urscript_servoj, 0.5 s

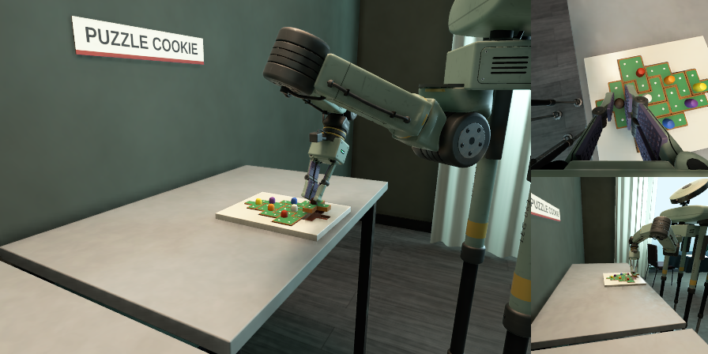R joints -34 113 87 143 79 103 -168, 505 -84 74, 24 42 -87, 87 -50 0, 17. Torso joints 619. Base. Camera 421 811 336, 22 -95 -24, -97 -23 0
servoj([-0.5876, 1.9703, 1.5097, 2.5001, 1.3802, 1.7892, -2.9372])
rq_move(219)
set_torso([0.619])
set_base([0.000, 0.000, 0.0000])

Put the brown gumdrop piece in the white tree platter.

servoj([-0.5682, 1.9599, 1.5548, 2.5053, 1.4146, 1.7737, -2.9652])
rq_move(227)
